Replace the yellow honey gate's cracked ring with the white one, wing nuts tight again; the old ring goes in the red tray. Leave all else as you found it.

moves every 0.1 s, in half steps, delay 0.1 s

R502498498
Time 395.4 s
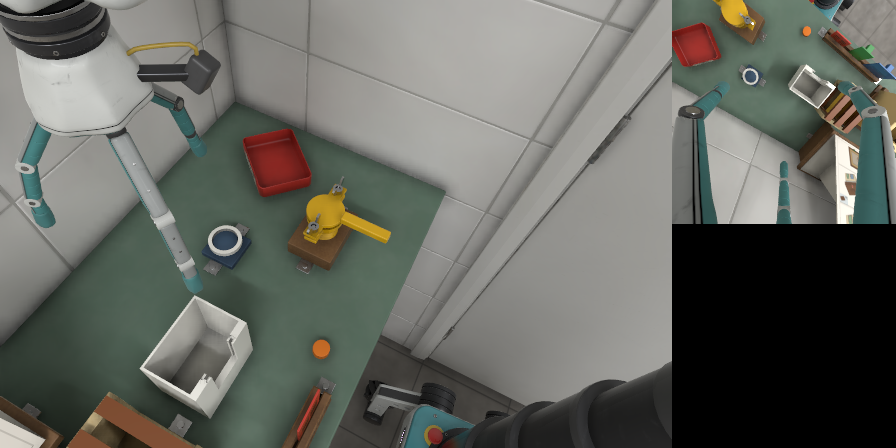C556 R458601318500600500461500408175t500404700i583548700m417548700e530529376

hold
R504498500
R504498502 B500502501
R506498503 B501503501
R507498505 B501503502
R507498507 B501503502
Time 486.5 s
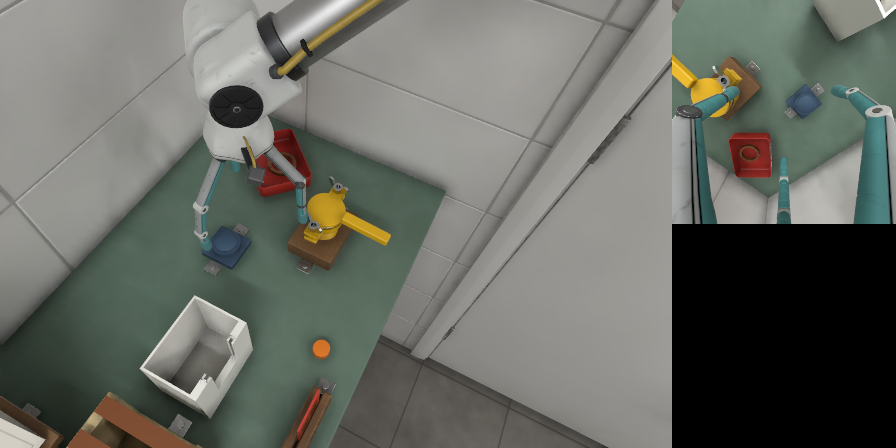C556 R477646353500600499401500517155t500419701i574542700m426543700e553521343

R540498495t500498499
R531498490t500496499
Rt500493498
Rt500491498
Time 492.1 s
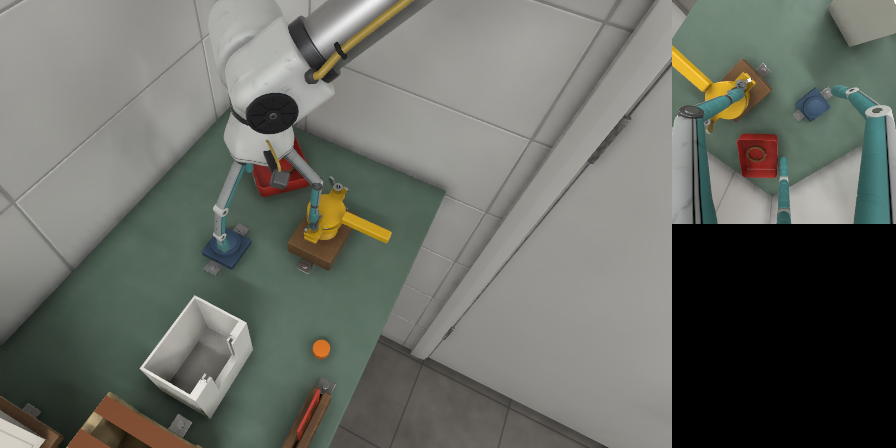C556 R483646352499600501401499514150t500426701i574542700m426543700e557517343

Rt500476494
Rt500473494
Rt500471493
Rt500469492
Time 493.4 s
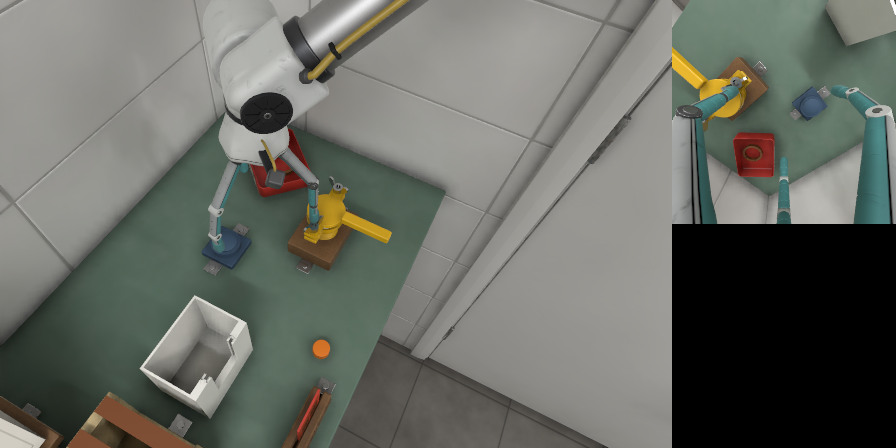C556 R480647353498600501401498514157t500415700i574542700m426543700e556517343

R509462511
R525456521t500486494
R543460539t500490496
R556472566t500510503
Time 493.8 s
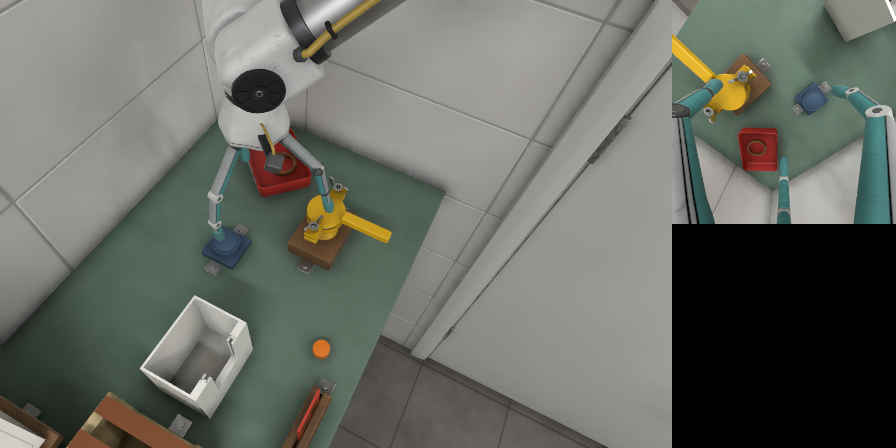C556 R482642356499600501401499515171t500395693i574543700m426543700e557516343

R568490583t500517506
R563506577t500516505
R551518561
R530528535
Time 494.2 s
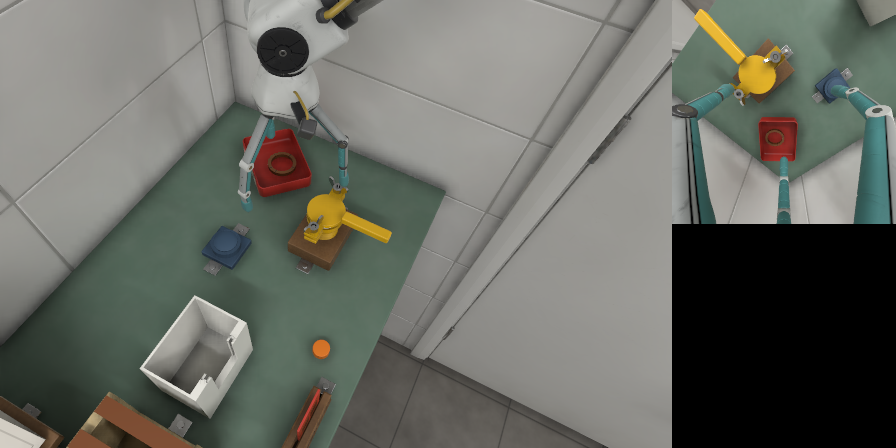C556 R491641367500600500401500516159t500413699i574543700m426543700e561512342

R516534512
R507526491
R505514475500500500500
R498504468
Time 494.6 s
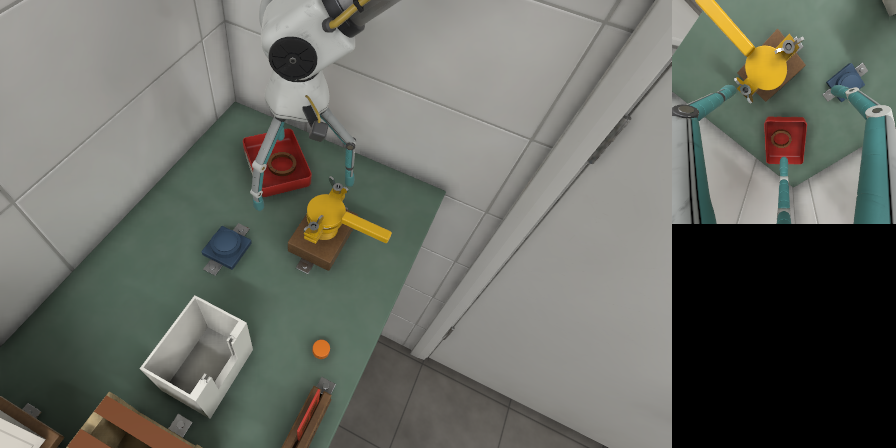C556 R494646370500600500401500516158t500414699i574543700m426543700e560513342

R492498465
R480498468
R471498473
R464498484
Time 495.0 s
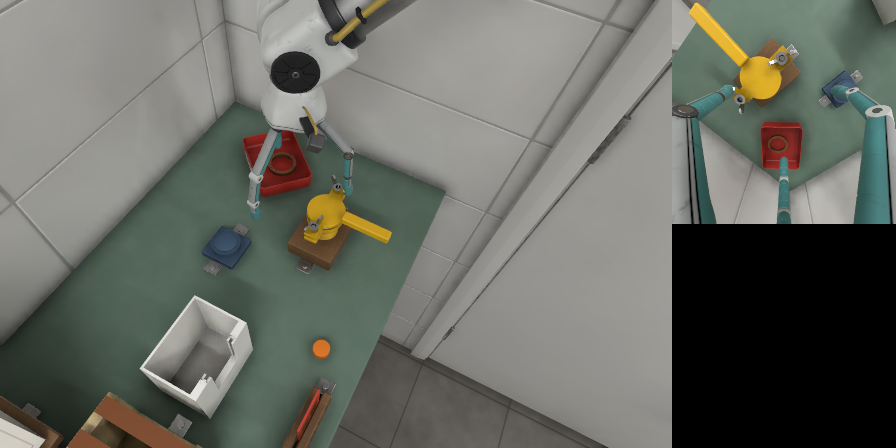C556 R493646366500600500401500515158t500414699i574543700m426543700e560513342

R459496497t500502501
R463496512t500504501
R471496524
R484496532t500506502
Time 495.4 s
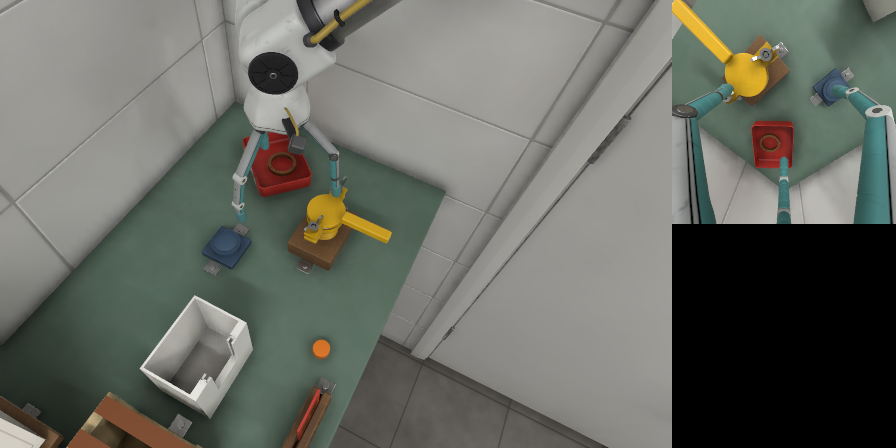C556 R487646366500600500401500516160t500411699i574543700m426543700e557516343

R498496536t500506502
R512496537t500506502
R526498531
R537498522t500501500
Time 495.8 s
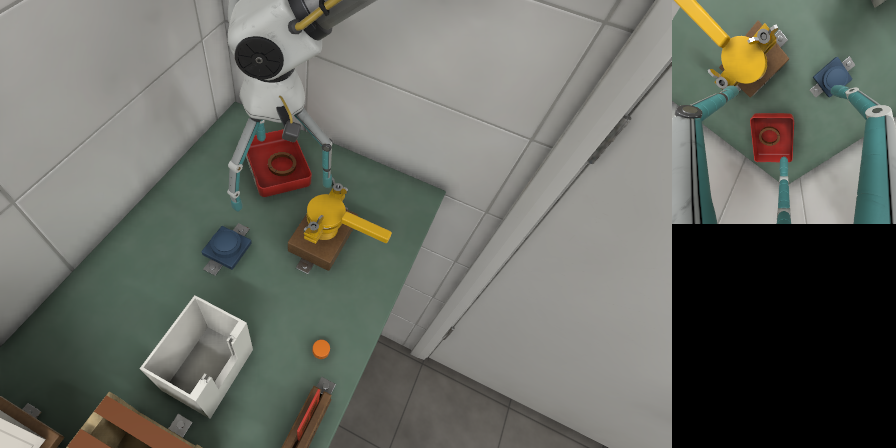C556 R486646371500600500401500516156t500418701i574543700m426543700e556518343

R543498509t500499499
R541498493t500497499
R536498480t500495498
R527498469t500492498
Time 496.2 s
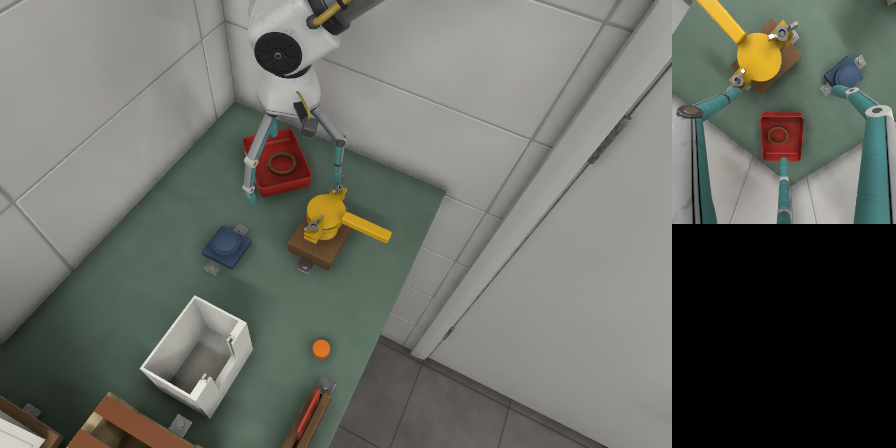C556 R491646372500600500401500516153t500421701i574543700m426543700e558515343

R518498462t500491498
R505498459t500492498
R493498459t500493498
R480496464
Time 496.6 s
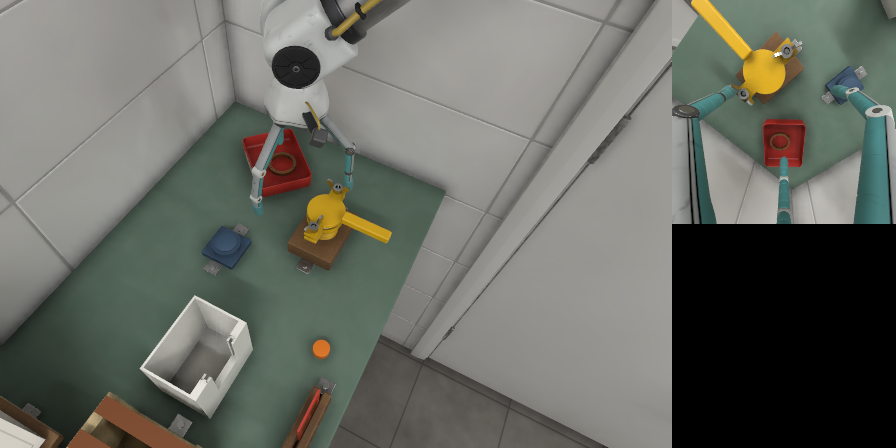C556 R494646368500600500401500515158t500414699i574543700m426543700e560513342

R470496471
R464496486t500501501
R462496498t500503501
R465496514t500505502
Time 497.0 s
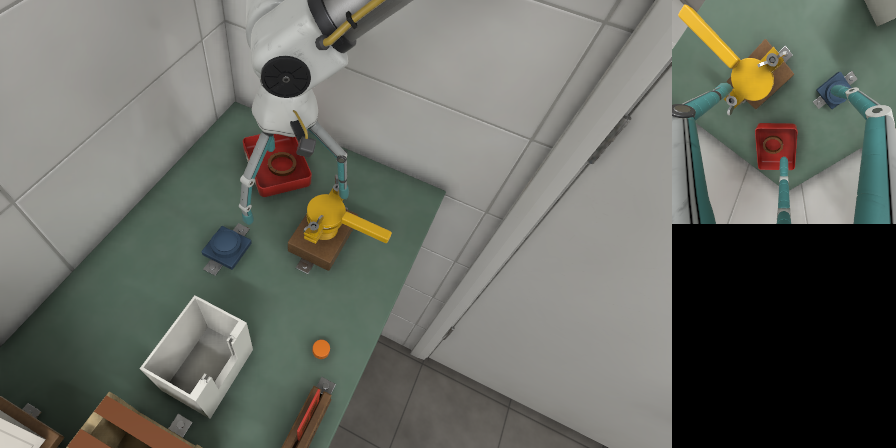C556 R489646364500600500401500515162t500408698i574543700m426543700e559514343

R475498527t500507502
R488498536t500508502
R500498538t500508502
R514496537
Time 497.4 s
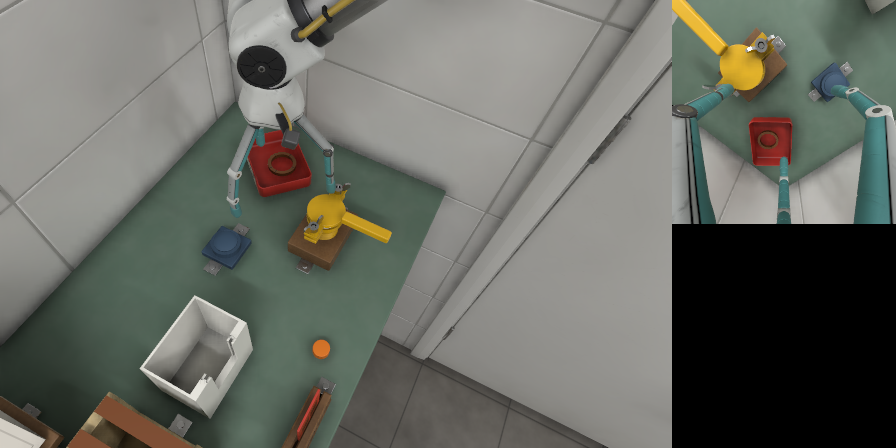C556 R486647368500600500401500516159t500412699i574543700m426543700e556517343

R526496531t500505501
R537498522t500501500
R543498509t500499500
R541498491t500496500
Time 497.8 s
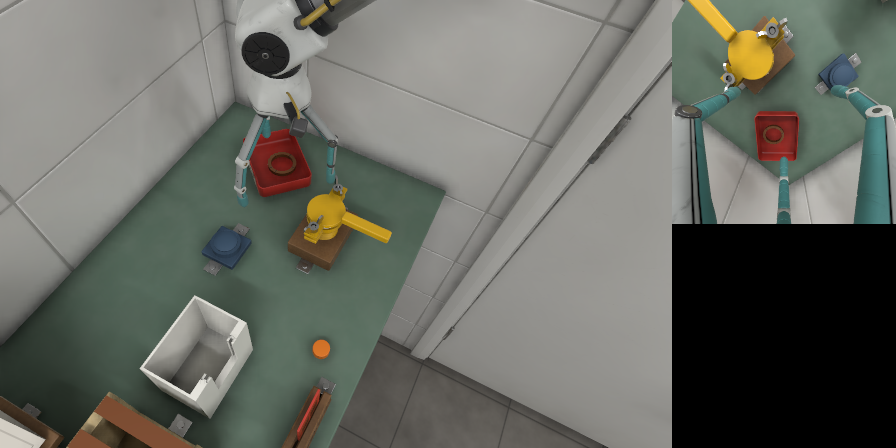C556 R489646373500600500401500516154t500420701i574543700m426543700e556517343

R534498478t500495499
R524498477t500493498
Rt500492498
Rt500492498
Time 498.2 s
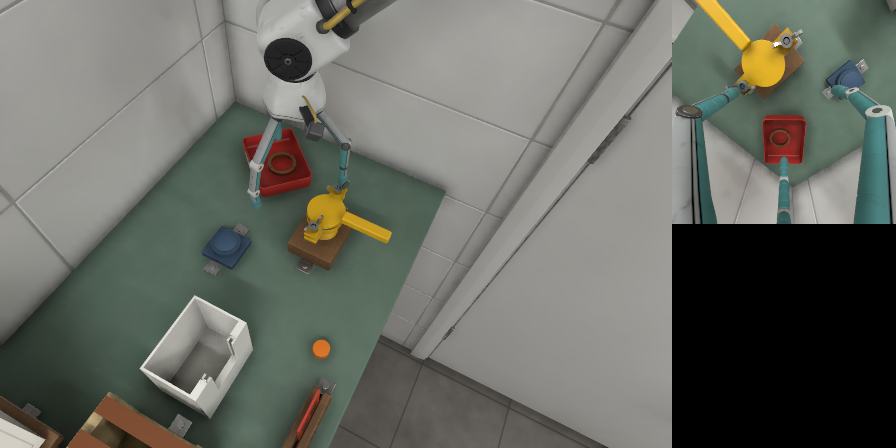C556 R493647371500600500401500516155t500418700i574543700m426543700e559514342

Rt500493498
hold
hold
Rt500496499
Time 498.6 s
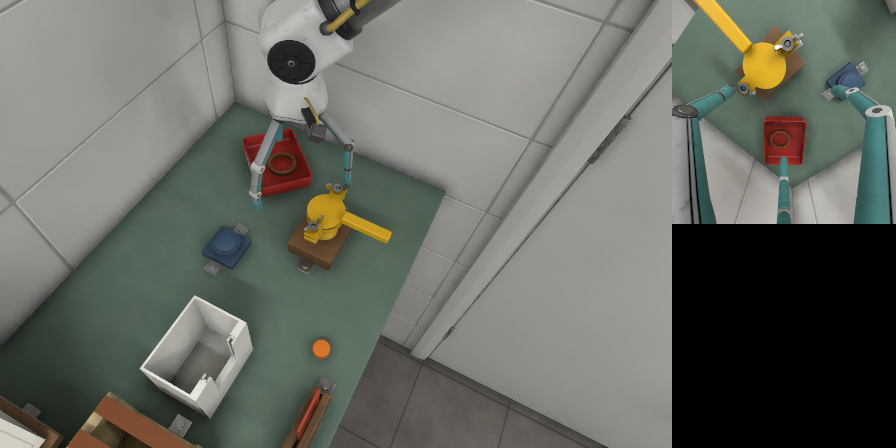C556 R493647371500600500401500515158t500414699i574543700m426543700e559513342

hold
hold
hold
R506498485t500498500
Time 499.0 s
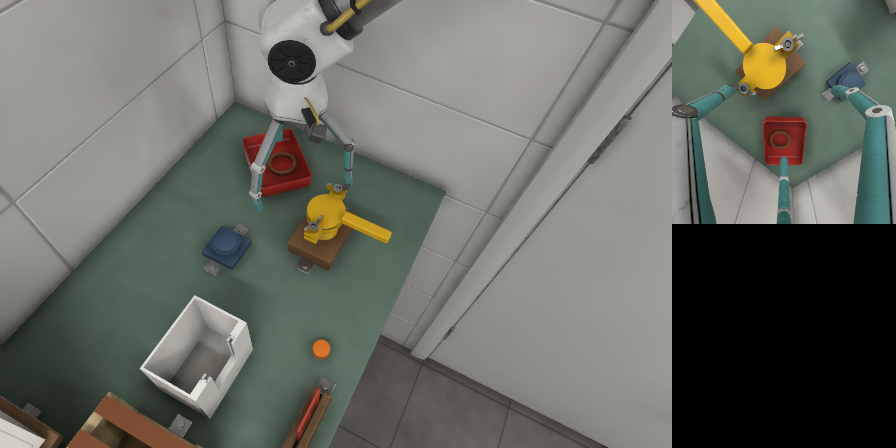C556 R493647371500600500401500515159t500413699i574543700m426543700e559513342

R505498475
R502498468
R496498466t500499499
R486498467
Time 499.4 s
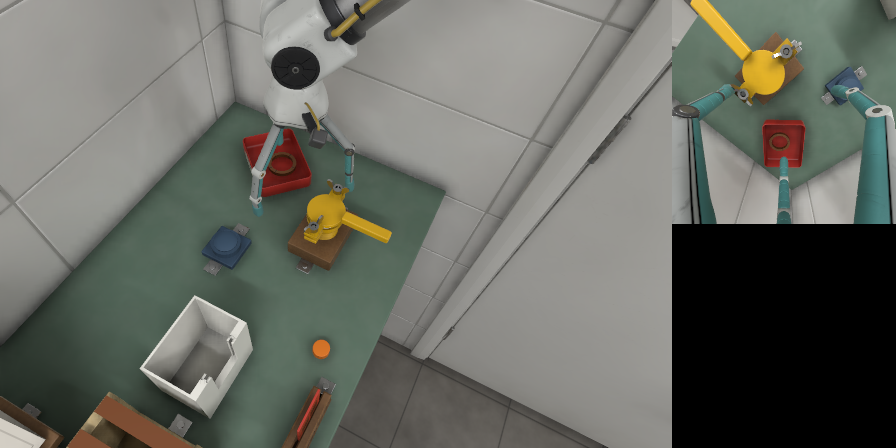C556 R494647368500600500401500515159t500412699i574543700m426543700e560513342

R477498472
R470498483t500502501
R467498492t500503501
R466496506t500505502
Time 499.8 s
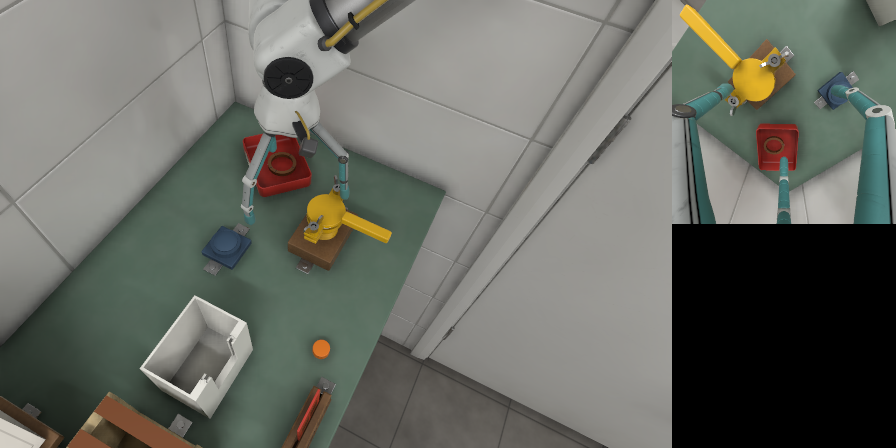C556 R490647364500600500401500515161t500410698i574543700m426543700e559514342

R470496518t500506502
R479496527t500507502
R490498531
R502498534t500507501
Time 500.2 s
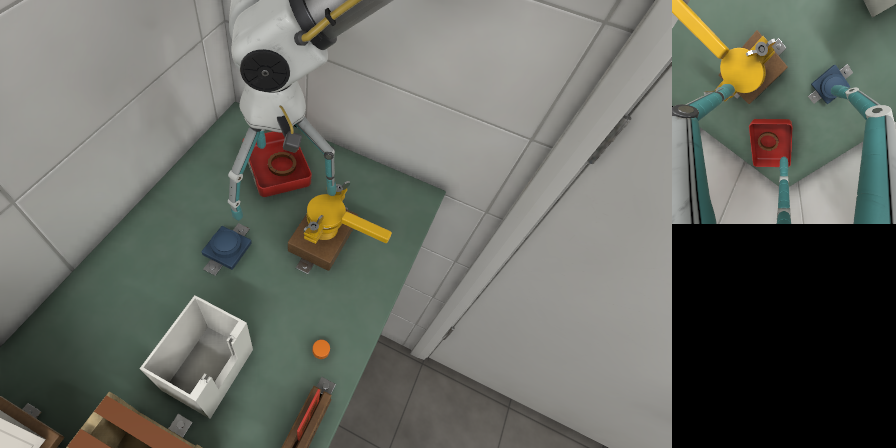C556 R486647367500600500401500516160t500412699i574543700m426543700e556517343

R512498535t500506501
R523498526
R532496518
R533496508t500498500
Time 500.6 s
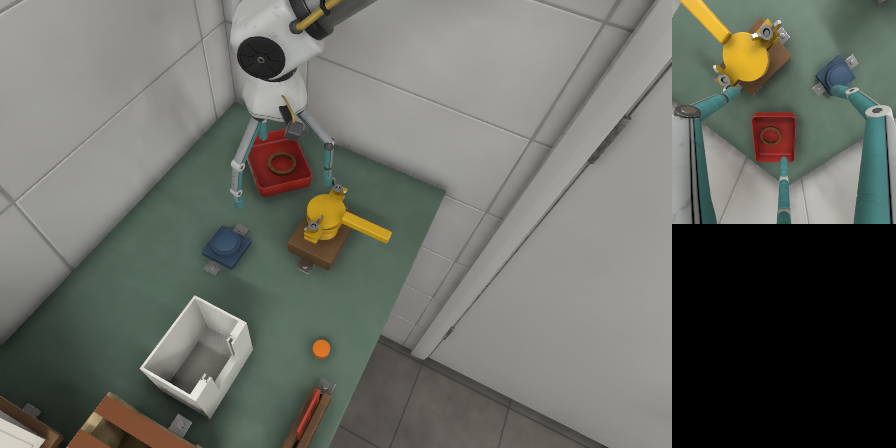C556 R487647372500600500401500516154t500420700i574543700m426543700e555518343

R529496503t500496500
R526498497t500495499
R523498491t500494499
R523498487t500492498
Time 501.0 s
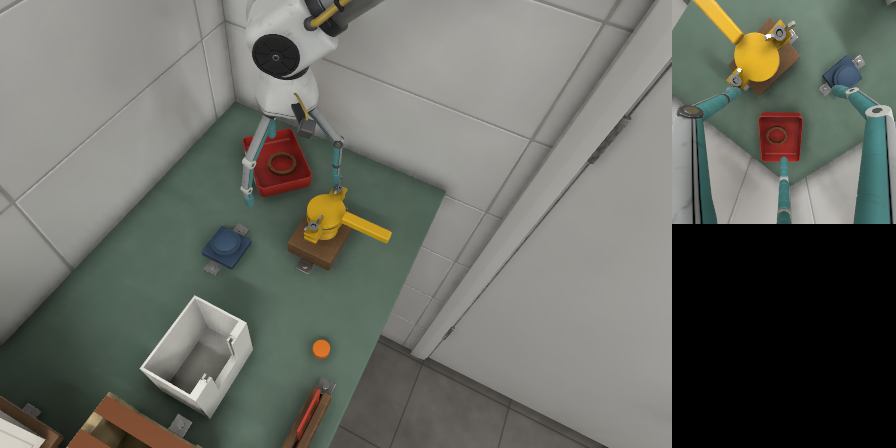C556 R490647372500600500401500516154t500421701i574543700m426543700e557515343

R522498481t500491498
R522498477t500490497e510502501
R519498472t500489497
R516498468t500487496
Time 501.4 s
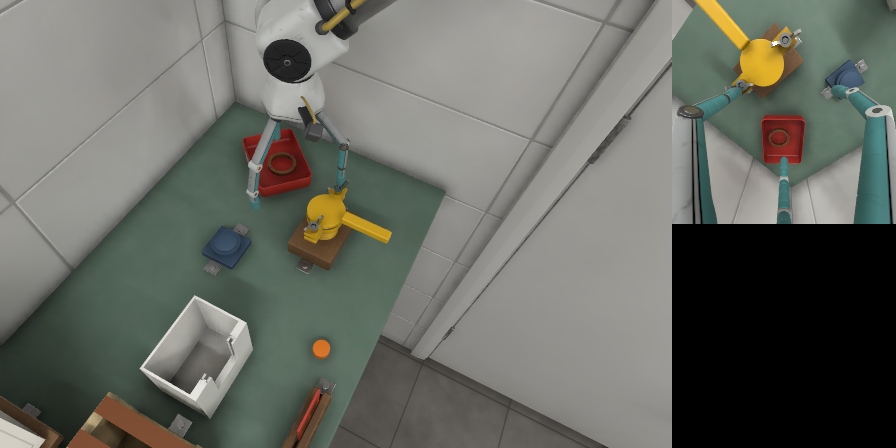C556 R492647371499600500401499515153t500422701i574543700m426543700e559514343

R514500462t500484496
R512500464t500483496
Rt500482495
Rt500482495
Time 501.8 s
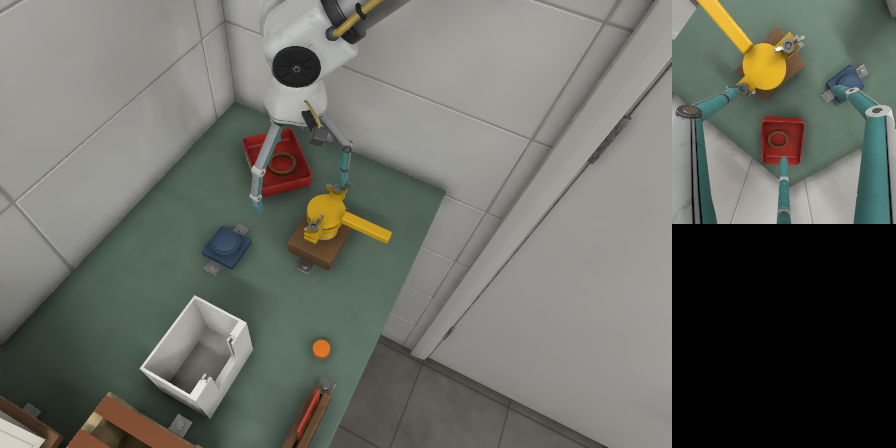C556 R493647370499600501401499512154t500419701i574543700m426543700e561513342

Rt500482495
Rt500482495
hold
Rt500482494
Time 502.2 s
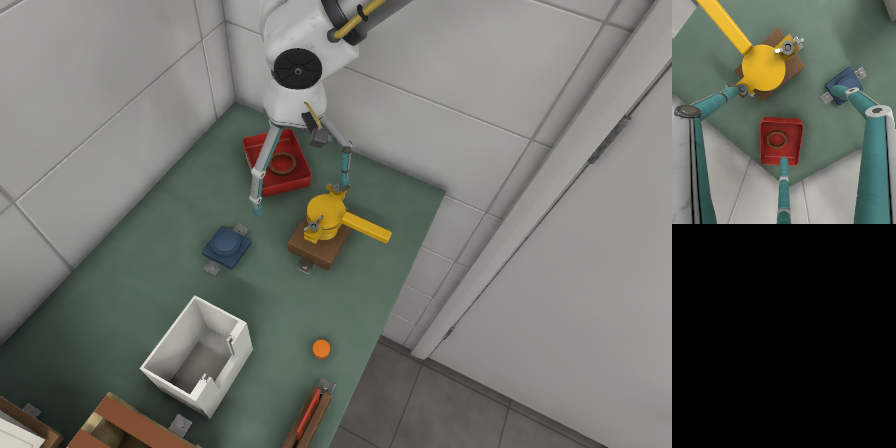C556 R493647369499600501401499511156t500417700i574543700m426543700e561513342

hold
Rt500482494
Rt500482494
R512498479t500482494
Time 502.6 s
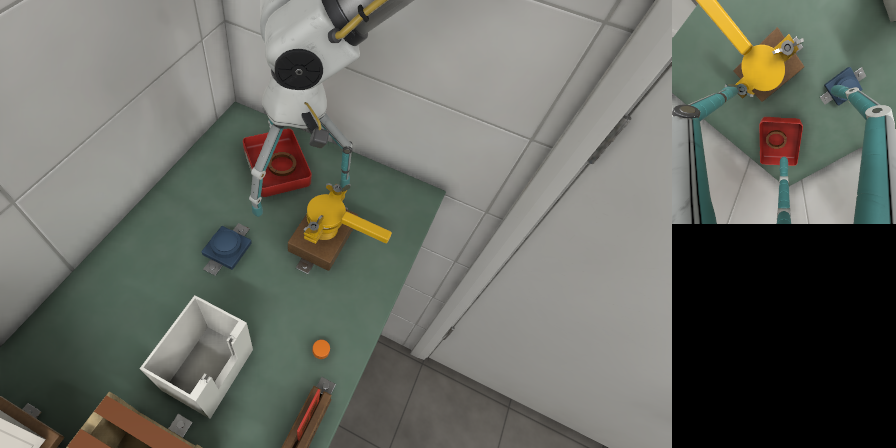C556 R493647369499600501401498510157t500416700i574543700m426543700e561513342

R511498487t500481494
R508498497
R507496507
R506492513
